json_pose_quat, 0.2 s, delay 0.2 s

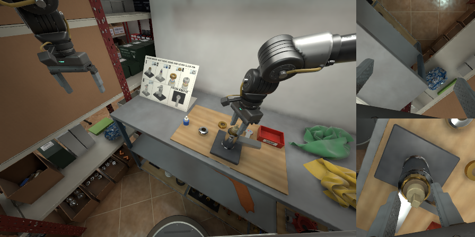R 460 -263 161, 0 0 -100, 99 15 0, 43. L 542 327 309, 0 0 -100, 0 100 0, 110. Base. Camera 132 -3 541, 72 -3 -70, -4 -100 0
{"right": {"position": [0.460, -0.263, 0.161], "rotation": [0.000, -0.654, -0.757, 0.001], "gripper": 0.043}, "left": {"position": [0.542, 0.327, 0.309], "rotation": [0.000, 0.000, -1.000, 0.000], "gripper": 0.110}, "base": [0.000, 0.000, 0.000]}

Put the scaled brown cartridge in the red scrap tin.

{"right": {"position": [0.459, -0.263, 0.161], "gripper": 0.011}}
